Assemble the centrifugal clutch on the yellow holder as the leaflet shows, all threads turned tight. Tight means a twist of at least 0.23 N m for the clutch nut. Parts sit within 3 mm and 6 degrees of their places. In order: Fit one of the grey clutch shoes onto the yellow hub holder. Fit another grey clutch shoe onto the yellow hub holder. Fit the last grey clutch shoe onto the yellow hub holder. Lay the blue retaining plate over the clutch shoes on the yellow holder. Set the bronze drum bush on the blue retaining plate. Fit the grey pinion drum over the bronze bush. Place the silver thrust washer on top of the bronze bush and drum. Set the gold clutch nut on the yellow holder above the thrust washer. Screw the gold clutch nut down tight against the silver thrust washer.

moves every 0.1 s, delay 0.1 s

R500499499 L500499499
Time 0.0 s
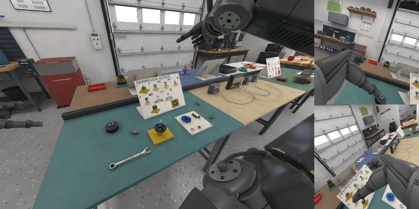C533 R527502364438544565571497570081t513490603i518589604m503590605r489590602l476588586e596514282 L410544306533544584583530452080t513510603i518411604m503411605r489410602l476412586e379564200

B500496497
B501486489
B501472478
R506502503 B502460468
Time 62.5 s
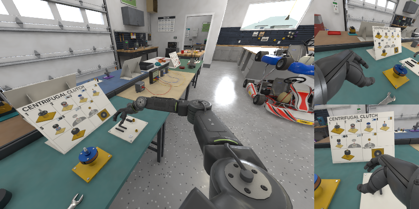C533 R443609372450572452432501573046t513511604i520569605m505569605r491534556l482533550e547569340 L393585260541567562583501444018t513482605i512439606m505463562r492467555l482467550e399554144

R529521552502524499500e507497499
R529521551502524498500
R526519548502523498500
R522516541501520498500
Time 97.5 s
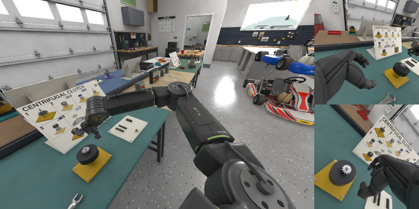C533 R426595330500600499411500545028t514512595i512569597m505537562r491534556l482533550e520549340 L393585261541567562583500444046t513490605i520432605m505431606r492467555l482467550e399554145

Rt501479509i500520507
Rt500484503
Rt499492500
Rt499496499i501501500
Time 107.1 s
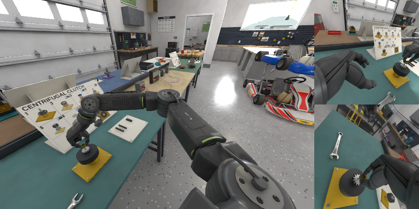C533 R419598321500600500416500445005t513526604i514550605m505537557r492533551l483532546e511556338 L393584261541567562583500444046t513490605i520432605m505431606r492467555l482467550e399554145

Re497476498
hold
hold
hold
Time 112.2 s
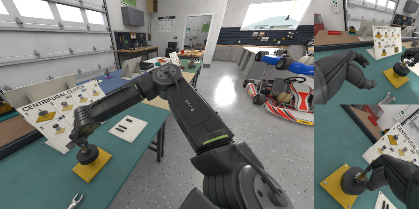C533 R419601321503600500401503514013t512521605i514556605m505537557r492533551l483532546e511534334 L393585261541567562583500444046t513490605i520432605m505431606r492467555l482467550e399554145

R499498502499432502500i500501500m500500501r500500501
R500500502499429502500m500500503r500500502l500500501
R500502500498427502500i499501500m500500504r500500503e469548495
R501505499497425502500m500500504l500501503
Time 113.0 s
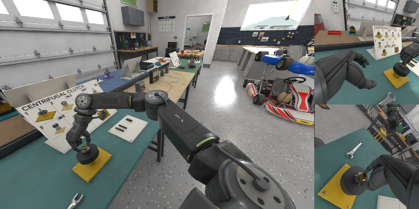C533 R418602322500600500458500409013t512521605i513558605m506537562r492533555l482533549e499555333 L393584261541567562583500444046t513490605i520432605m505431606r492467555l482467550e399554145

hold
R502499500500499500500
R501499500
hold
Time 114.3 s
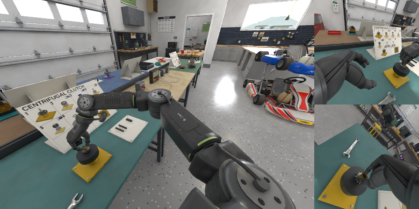C533 R418602322501600501427502431003t512529604i513552604m506537560r492533553l482533548e507552336 L393585261541567562583500444046t513490605i520432605m505431606r492467555l482467550e399554145

R502499499500566501500t503523490m500500497r500500498l501500498e521445498
R502498499500565502500r500500498l500500498
R503499499499563502500t505521491i501479491m500500497r500500498l500500498e495442482
R503499499499564502500t507520492i501481492r500500498l500500498
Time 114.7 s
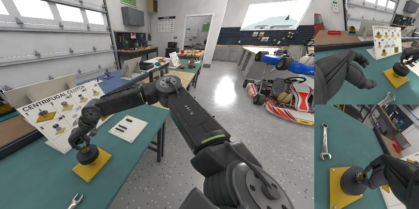C533 R418603322502600502401502486003t510529604i516551605m506537557r492533551l483533546e510534334 L393585261541567562583500444046t513490605i520432605m505431606r492467555l482467550e398554145

R502499499499567502500t507518493i500483493m500500498r500500498
R501499499500570502500t507516494i498484494m500500498r500501498l500501498
R501498499501573502500t509517493i497481492e459486471
R501498500502574501500t507517493i503483493m500501498e452490465
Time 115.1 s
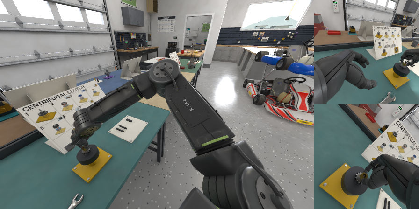C533 R419603322502600499422502562003t513529604i513553605m506537554r492534549l482533544e503526328 L393585261541567562583500444046t513490605i520432605m505431606r492467555l482467550e399554145

R500499500502570501500t504515495i503485495r499501499l500501499
R500498499502550500500t502514495i502488496
R500499499502529500500t501514495i501489496
Rt502513496i501490497r500501499l500501500
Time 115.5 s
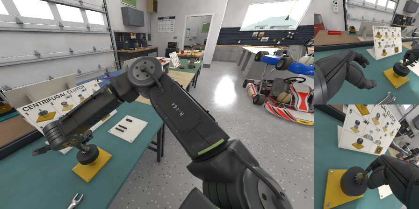C533 R419602322500600499468501595005t514527604i513552605m506538553r492535548l482534543e491525320 L393585261541567562583500444046t513490605i520432605m505431606r492467555l482467550e399554146

Ri502491497
Rr500501499
Rt503513496i501491497
R501499500t502509497i500494498
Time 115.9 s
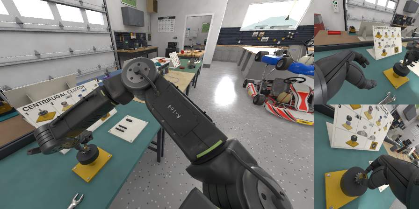C533 R419602322500600500475500597005t513527604i513552605m506538552r492536547l482535543e490525319 L393585261541567562583500444046t513490605i520432605m505431606r492467555l482467550e399554145

R501497500499496500500t501503499i500498499
R501496500499489500500t500499500i500501500
R501494500499476500500t500499500i500501500
R502494500500463500500t500499500i500502500e528505524
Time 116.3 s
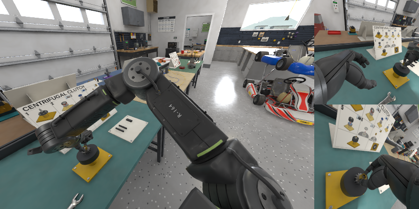C533 R419602322500600500465500594008t513525604i513553605m506538553r492536547l482535543e493525320 L393585261541567562583500444046t513490605i520432605m505431606r492467555l482467550e399554145

R502494500500449500500t500498500i500503500e537508529
R502496500500439500500i500502500e542511531
R502498500500434500500t500497500m500499503r500498502l500500501e541514528
R502498500499431500500t500498500i500501500m500499506r500498505l500498504
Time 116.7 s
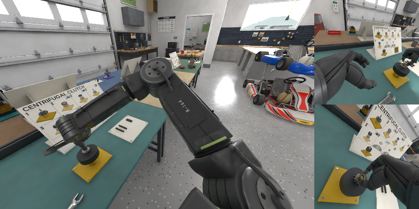C533 R419601321502600500414502551011t513522604i513555605m506537554r492535548l482535543e504527329 L393585261541567562583500444046t513490605i520432605m505431606r492467555l482467550e399554145

R501498500499432501500m500499507r500500504l500499503
R500498501499432502500i500501501m500500503r500500503l501499504
R500499502499432503500m500500502l501499503
R500501502499431503500m500500502r500500502l500499503
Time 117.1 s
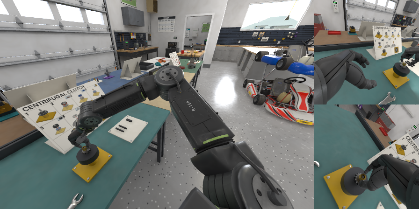C533 R418601322503600502402503481012t513522604i513557606m506536559r492534552l482533548e512537336 L393585261541567562583500444046t513490605i520432605m505431606r492467555l482467550e399554145

R501503501498430502500r500500502
R501505500497433502500m500500502e471547495
R501504498497450502500r500500502e474531492
Rl501500501e481514493
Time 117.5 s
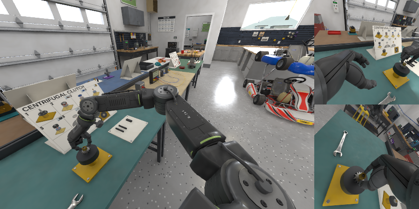C533 R418602322501600501431502428012t513521604i513557606m506536561r492534554l482533549e506553336 L393585261541567562583500444046t513490605i520432605m505431606r492467555l482467550e399554145

hold
hold
R502499500
hold
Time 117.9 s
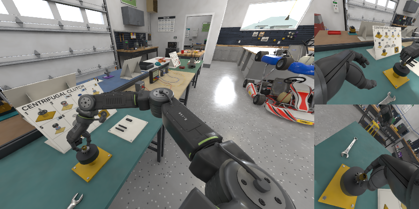C533 R418601322500600500439500421012t513521604i513557606m506536562r492534555l482533550e504553335 L393584261541567562583500444046t513490605i520432605m505431606r492467555l482467550e399554145

Rt500503500i500496500
R501500500500502500500t500505500i500495500
R501500500500505500500t500501500i500498499
R502499500500511500500t501508498i501491497l500500499
R502499500500519500500t501514496i502485495m500500498r500500497l500500498
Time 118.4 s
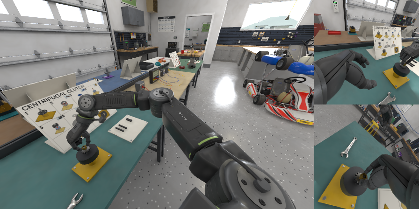C533 R418601322500600500437500423008t513525604i513554605m506536562r492534555l482533550e505553336 L393584261541567562583500444046t513490605i520432605m505431606r492467555l482467550e399554145

R502499501500532500500t502520493i504479492m500500497
R502499501500544500500t503523491i505476489l501500498e522473505
R503499500500554500500t503520492i500477490m500500497r500500498l501500498
R503499499500560501500t508518493i496479490r500500498e509441490
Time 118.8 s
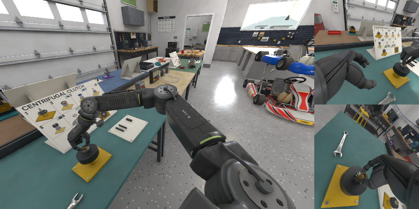C533 R418602322502600501410502456003t510529604i515551605m506536558r492534552l483533547e511546337 L393584261541567562583500444046t513490605i520432605m505431606r492467555l482467550e399554145

R502499500500562502500t508515494i501482492m500500497r500500498l500500498
R502499500499563502500t505511496i502487495r500500498l500500498e489449479
R503499500500564502500t502507497i501491497m500500497r500500498
R503499499500567502500t501506499i500493498r500500498l500500498
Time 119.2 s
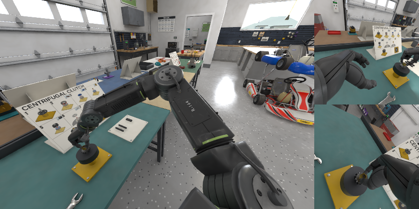C533 R419601322502600500401502513004t514528604i514552605m506536556r492534550l482533545e509529332 L393584261541567562583500444046t513490605i520432605m505431606r492467555l482467550e399554145

R502499500501570502500t502506498i501491497r500501498
R501499500502572502500t502510497i502485495m500501499l500501499e459500478
R501499500502573501500t501511497e453502472
R501499499502573500500t501513495i502484494r499501499e448497461
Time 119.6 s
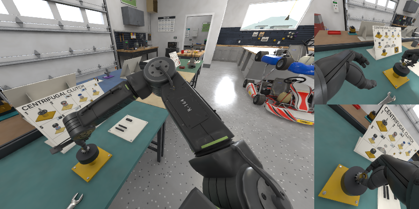C533 R419601322501600498436502577005t514527604i513551605m506537553r492535548l482533544e498526325 L393584261541567562583500444046t513490605i520432605m505431606r492467555l482467550e399554145

R501499499502561499500t501514495i502486495l500501499e453492458
R502499498502540499500i502487495
Ri502488496
R502499499
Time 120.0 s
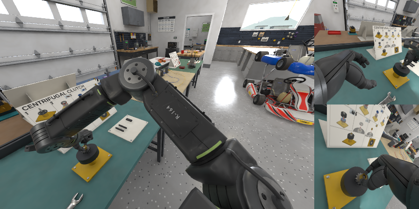C533 R419602322500600499493501600005t513527604i513551605m506537553r491536547l482535543e487525316 L393584261541567562583500444046t513490605i520432605m505431606r492467555l482467550e399554145

hold
hold
Rt502512496i502487495r500501500
R501498500500498500500t501506499i501493498
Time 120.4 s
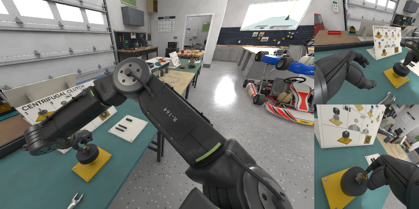C533 R419602321501600500495500600005t513527604i513551605m506537553r491536547l482535543e486524315 L393584261541567562583500444046t513490605i520432605m505431606r492467555l482467550e399554145

R501497500500494500500t500499500i500499500r500499500
R501495500500485501500i500501500r500499500e510493505
R502494500500471500500t500499500i500502500e520492513
R502494499499455500500t500499500i500502500e534505531
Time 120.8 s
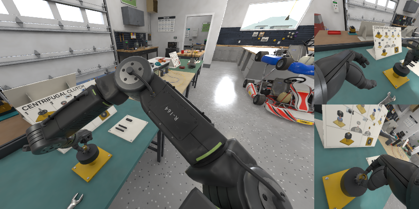C533 R419601322500600500482500598008t513525604i513553605m506537553r491535547l482535543e489523316 L393584261541567562583500444046t513490605i520432605m505431606r492467555l482467550e399554145

R502495500499440500500t500498500i500502500e547517544
R502497501499430501500t500499500e552522545
R502498501500424501500
R502498501500424501500t500499500i500501500m500499503r500500501l500500501
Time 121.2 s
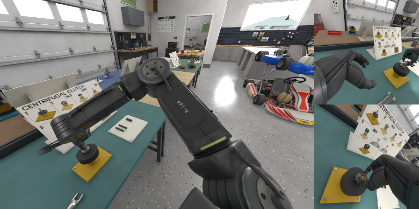C533 R419600321502600499424502564010t513524604i513555605m506537553r491535547l482535543e503527328 L393584261541567562583500444046t513490605i520432605m505431606r492467555l482467550e399554145

R502498500500427502500m500500505r500499503l500499504
R501498501500430503500i500501500m500499506
R500499502499432503500t500499501i500501500m500500502r500499505e513545518
R500500503499433503500m499500502
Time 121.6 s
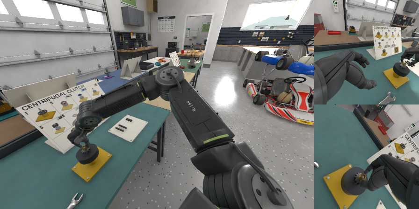C533 R419600321503600501400503493011t513522604i513557605m506536559r491534551l481534546e512537336 L393584261541567562583500444046t513490605i520432605m505431606r492467555l482467550e399554145

R499502502498431502500t500499500m499500502r500500504l500500501
R500505500498427502500r500500502l500500501e468547494
R501505498497440502500m500500502r500500502l500500501
R501503497497460502500m500500502l501500501
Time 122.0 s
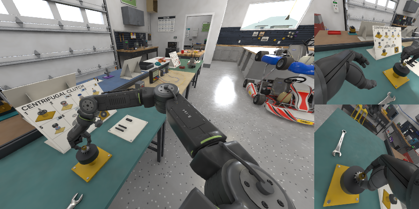C533 R418601322501600502431502428012t513522604i513557605m505536561r492534555l481534548e506551336 L393583261541567562583500444046t513490605i520432605m505431606r492467555l482467550e399554145

Rl501500501
Rl500500501
Rl500500501
hold
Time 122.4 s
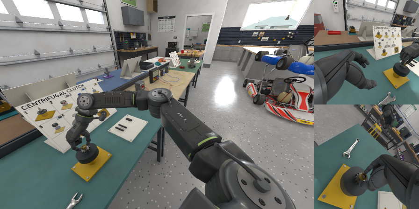C533 R418600322500600500444500417012t513522604i513557605m505536562r492534555l482533549e502553335 L393583261541567562583500444046t513490605i520432605m505431606r492467555l482467550e399554145

Ri500499500l501499501
R501500500500502500500t500504500i500495500
R501499500500504500500
R502499500500509500500t500504500
R502499500500516500500i500495498
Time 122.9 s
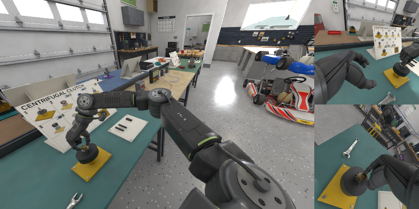C533 R418600322500600500441500419008t513524604i513554606m505536562r492534555l482533550e503553335 L393583261541567562583500444046t513490605i520432605m505431606r492467555l482467550e399554145

R502500500501528500500t501510497i502487496m500500498r500500498l500501499
R502499501501541500500t501510497m500500497l500500498
R502499501500552501500t501512496i502487496r500500497e526467506
R502499500500559501500t501513496i502485495m500500497l501500498
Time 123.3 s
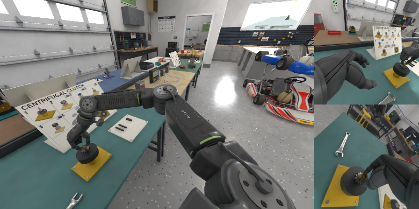C533 R418601322502600501415502447005t512527604i513552605m505536560r492534553l482533548e510548337 L393583261541567562583500444046t513490605i520432605m505431606r492467555l482467550e399554145

R503499500500562502500t502514495i502483494r500500498l501500498
R503499499499563502500t502516494i503482493m500500497r500500498e497448485
R503499499499563502500r500500498l500500498e492469488
R502499499500567502500t502514495i503484493m500500497r500500498
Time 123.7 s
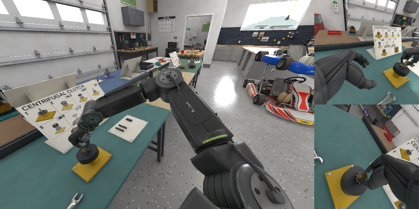C533 R419602322502600500401502511004t512528603i513552605m505536556r492534551l483533546e511533334 L393584261541567562583500444046t513490605i520432605m505431606r492467555l482467550e399554145

R502499500501572502500t503512496i502485494r500500498l500500498
R501498500502576502500t504510497m500500498r500500498l500501498e457487474
R501498500502578501500t504513495i503482493m500501498r500501498e448489466
R501499499502579501500t502515495e442484454
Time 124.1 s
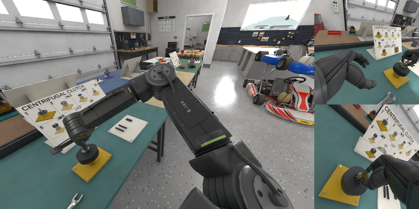C533 R419602322501600498446502584005t513527604i513551605m505537553r492534548l482534543e500530328 L393584261541567562583500444046t513490605i520432605m505431606r492467555l482467550e399554145

R501499499502578500500t502518494i503482493m500501499l500501499e440482444
R501498499503561500500t503518494r500501499
Re470493467
R502498499502517500500
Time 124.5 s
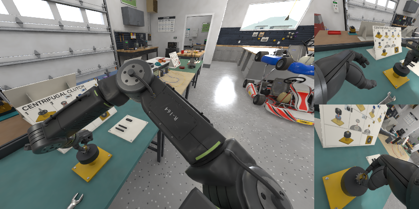C533 R419602322500600499504501600005t511527604i513551605m505538553r492535547l482535543e486525315 L393584261541567562583500444046t513490605i520432605m505431606r492467555l482467550e399554145

Rt505516494i503484494r499501499
Rt505514496i502487496
Rt504508498i501493498
Rt503504499i501496499
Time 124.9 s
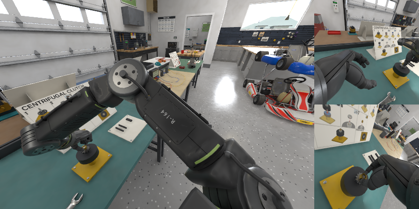C533 R419601321500600500507500600005t512526604i513551605m505538553r491536547l482535543e484525313 L393584261541567562583500444046t513490605i520432605m505431606r492467555l482467550e399554145

R501498500500497500500t501502499i501498499
R501497500500493500500t499500500i500499500
R501495500500481500500t499499500i500500499
R501494500500467500500t499499500i500501500
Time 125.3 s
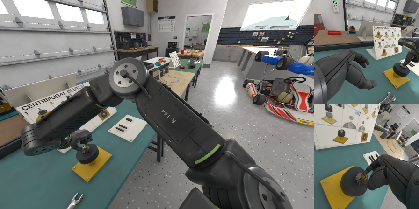C533 R419601322500600500500500600008t512525604i513553605m505538553r491536547l482535543e486524313 L393584261541567562583500444046t513490605i520432605m505431606r492467555l482467550e399554145

R502494500499451500500t500498500i500502500e534497529
R502495500499438500500e546512544
R502497500499430500500t500499500
R502498501500426501500t500499500i500502500m500499504r500499503l500499503
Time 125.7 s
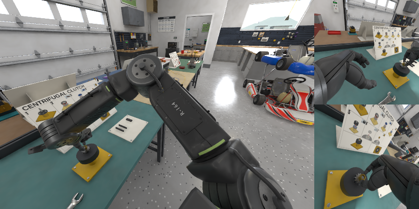C533 R419600322502600499444502583011t512523604i513555605m505538553r491536547l482535543e498525324 L393584261541567562583500444046t513490605i520432605m505431606r492467555l482467550e399554145

R502498501500426502500t500499500m500500505
R502498500500427502500m500500506r500499506l500499505
R501498501500429502500i499501500m500498504l500499502
R500498502500431502500m500499503r500500502l500500501e518540519
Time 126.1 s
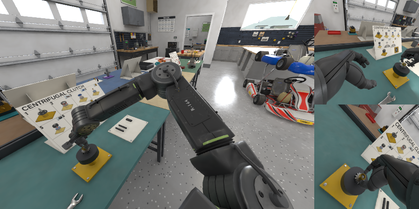C533 R419600321503600500402503519012t512522604i513557605m505536559r491534552l481533547e510532334 L393584261541567562583500444046t513490605i520432605m505431606r492467555l482467550e399554145

R499499503499432503500m500500503r500500502l501500501
R499500502498430502500e491554508
R500502500497426502500
R501504499497424502500r500500501l500500501
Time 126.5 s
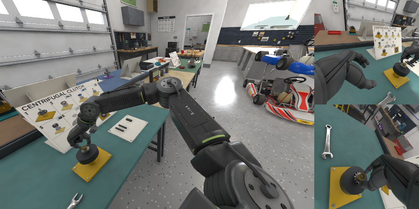C533 R418600322503600503415504448012t512522604i512557605m505536562r491534554l482533548e509548337 L393584261541567562583500444046t513490605i520432605m505431606r492467555l482467550e399554145

R501505497497431502500r500500501l500500501e452528480
R501504497497452502500l500500501e462514482
hold
Rl500500501
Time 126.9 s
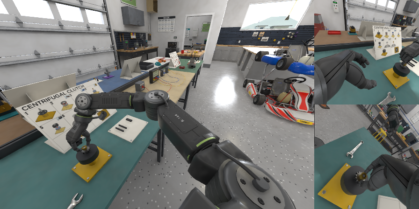C533 R418602322500600500459500409012t512522604i512558605m505536562r491534555l482533549e498554332 L393584261541567562583500444046t513490605i520432605m505431606r492467555l482467550e399554145

hold
hold
hold
Rt500503500i500495500
R502499500500502500500t500504500
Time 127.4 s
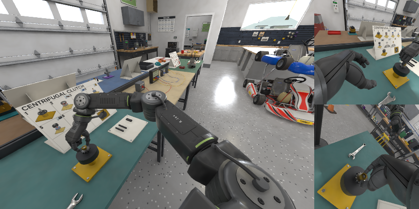C533 R418602322500600500462500408012t512522604i512557605m505536562r491534555l482533550e497554332 L393584261541567562583500444046t513490605i520432605m505431606r492467555l482467550e399554145

R502499500500505500500
R502499500500509500500t501502500i501496499l501500500
R502500500500517500500t501509497i502488496m500500498r500500498l501500499
R502500500500528500500t501510497i502487496m500500497l501500498
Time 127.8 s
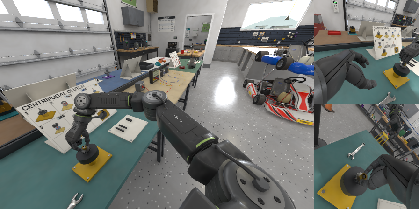C533 R418602322500600500456500410007t512526604i513554606m505536562r491534555l482533550e499554333 L393584261541567562583500444046t513490605i520432605m505431606r492467555l482467550e399554145

R502500501500546500500t501511496i502486495r500500498e533482514
R502499501500561500500t502515495i503483494m500500497r500500498l501500498
R502499500500567501500t502517494i503481492r500500498l500500498
R502499499499567502500t502519492i504478490m500500497r500500498e516436492
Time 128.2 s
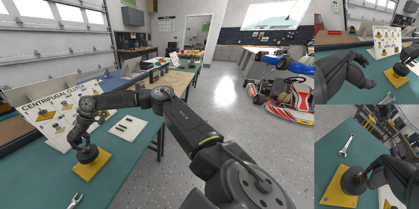C533 R418602322502600502419503441004t513528603i513553605m506537558r491534552l483533547e509546337 L393584261541567562583500444046t513490605i520432605m505431606r492467555l482467550e399554145

R503499499499564503500t501520492i504478490r500500498l500500498
R503499499499561502500t501520492i504479491m500500497r500500498e488431470
R504499499499559502500i503480492r500500498l500501498e485459477
R503499499499563501500m500500498r500501498e480480482
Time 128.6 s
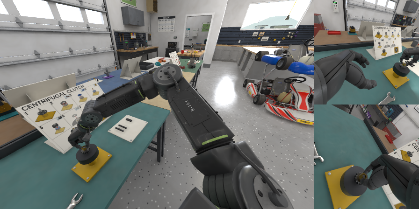C533 R419602322502600500401502514003t511528603i517552605m506537554r492534550l482534545e508526330 L393584261541567562583500444046t513490605i520432605m505431606r492467555l482467550e399554145

R502499500500570502500t505518493m500501498r500501498l500501498
R500498500501575502500t508518492i495479489e462506482
R500498499502579501500t511520491i494477487r500501499l500501499
R500498500502580500500t513521491r500501499e448508467
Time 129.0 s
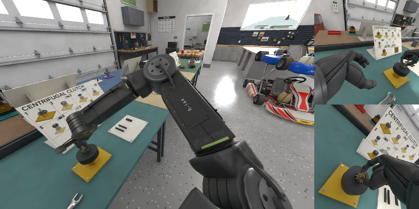C533 R419602322501600498430502572001t507530602i520550605m506538553r492535548l482535543e498525325 L393584261541567562583500444046t513490605i520432605m505431606r492467555l482467550e399554145

R502499500502578500500t512520492i499480490e446502458
R503499499502560500500t510518493i500485493r500501499
R502498498502537500500t506514495i500490496
Rt502510497i500493498
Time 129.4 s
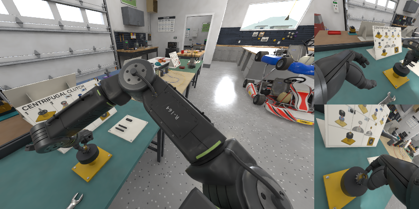C533 R419602322500600499504501600005t517527604i513551605m506538553r492536547l481535543e485526315 L393584261541567562583500444046t513490605i520432605m505431606r492467555l482467550e399554146

hold
Rt500511497i501490497
Rt500510497i501492497
Rt500506498i500495498
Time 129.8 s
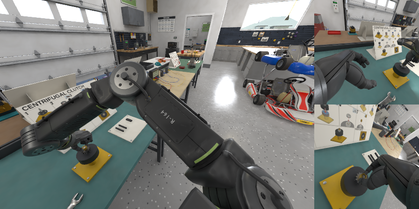C533 R419602322500600500509500600005t516527604i513552605m506538553r492536547l481535543e484526314 L393584261541567562583500444046t513490605i520432605m505431606r492467555l482467550e399554145

R501498500500497500500t500502499i500498499e499497497
R501497500500492500500t500499500i500499500e503492497
R501495500500480500500t501499500i500501500
R501494500500467500500t501499500i500502500
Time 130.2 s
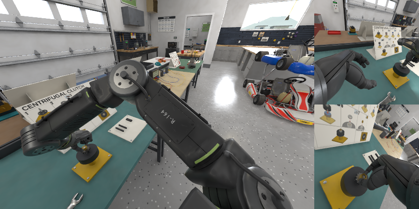C533 R419601322500600500502500600008t516525604i513553605m506538553r492536547l481535543e485524313 L393584261541567562583500444046t513490605i520432605m505431606r492467555l482467550e399554145

R502495500499450500500t500498500i500502500e535498530
R502496500499436500500t500498500e549516548
R502497500499426500500t499498500i500502500m500499503r500500501l500500501e556524552
R502498501500421501500t498498500i500502500m500499506r500498505l501498504
